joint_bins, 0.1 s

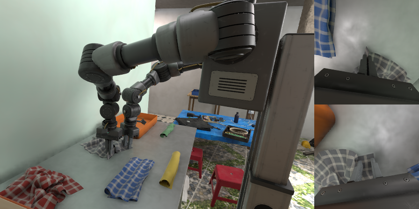R joints 76 -3 -122 68 -56 -8 91, 526 -43 16, 10 -3 -99, -95 28 -11, 25. L joints 78 6 -118 71 -58 -3 81, 534 98 38, 0 -1 -100, 97 23 0, 2. Torso joints 835. Base. Camera 34 686 452, 40 -89 -21, -90 -43 8

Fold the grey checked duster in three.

128 129 128 128 128 128 127 71 128 128 128 128 128 128 128 0 128 128 128 128
